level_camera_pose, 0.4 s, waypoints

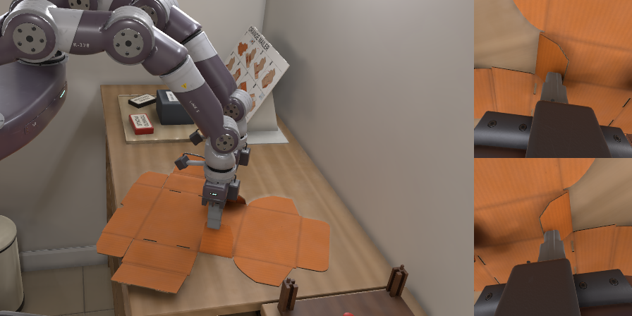R 25 724 975, 0 100 0, -17 0 -98, 0. L 51 725 1127, 0 100 0, -17 0 -99, 0. Base. Camera 788, 5 49 87, 99 -11 0
R506681494500600500483500402000 L513681532500600500483500401000 B500500500

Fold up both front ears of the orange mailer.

R485672482500600500482500402000 L496672550500600500483500401000
